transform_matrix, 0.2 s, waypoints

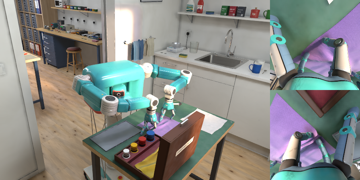R 396 47 12, 0 0 -100, -97 -22 0, 13, tips 0 -15 122, 93 0 112, 0 12 122, -91 0 113. L 343 257 13, 0 0 -100, 98 22 0, 52, tips 0 33 123, 96 0 108, 0 -33 123, -90 0 114. Base. Camera 1324 -772 847, -73 54 -41, 59 81 2
right matrix: 0.223 -0.975 -0.001 0.396 -0.975 -0.223 0.003 0.047 -0.003 0.001 -1.000 0.012; gripper: 0.013; thumb: 0.000 -0.015 0.122; index: 0.093 0.000 0.112; middle: 0.000 0.012 0.122; ring: -0.091 0.000 0.113
left matrix: -0.221 0.975 -0.005 0.343 0.975 0.221 0.003 0.257 0.004 -0.004 -1.000 0.013; gripper: 0.052; thumb: 0.000 0.033 0.123; index: 0.096 0.000 0.108; middle: 0.000 -0.033 0.123; ring: -0.090 0.000 0.114
base: 0.000 0.000 0.000

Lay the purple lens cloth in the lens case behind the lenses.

right matrix: 0.223 -0.975 -0.003 0.397 -0.975 -0.223 0.003 0.047 -0.003 0.002 -1.000 0.011; gripper: 0.015; index: 0.095 0.000 0.109; ring: -0.095 0.000 0.110
left matrix: -0.221 0.975 -0.005 0.341 0.975 0.221 0.001 0.257 0.002 -0.005 -1.000 0.010; gripper: 0.031; thumb: 0.000 0.022 0.123; middle: 0.000 -0.021 0.123; ring: -0.096 0.000 0.109
